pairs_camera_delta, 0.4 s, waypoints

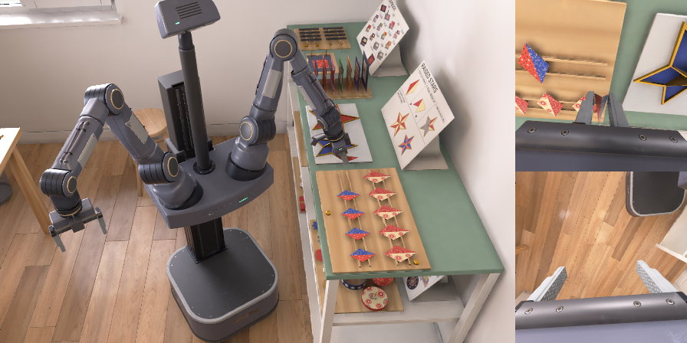R -503 192 1374, 3 73 69, 86 -37 35, 110. L 346 -50 1889, 39 66 64, -3 -68 73, 21. Base. Camera 1355, -3 -73 -68

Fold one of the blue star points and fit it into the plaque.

R: position x=+0 y=+0 z=+0 | L: position x=+7 y=-46 z=+38 rotation rx=-0.2 ry=-7.6 rz=+8.1 grip=-7 | base forward=+0 left=+0 turn_left=+0.0
